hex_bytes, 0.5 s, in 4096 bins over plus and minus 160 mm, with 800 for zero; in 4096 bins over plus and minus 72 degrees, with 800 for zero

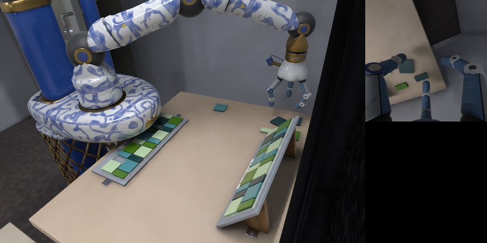R 307 467 771, -3 100 5, 100 2 9, 76, tips 0 -54 147, 37 22 144, -36 21 143. Base. Camera 523, -6 55 83, 99 12 0

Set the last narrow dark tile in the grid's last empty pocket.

6F58257F97FE7EE62EAE18008D675C7947BC7A18697B97AC800800800
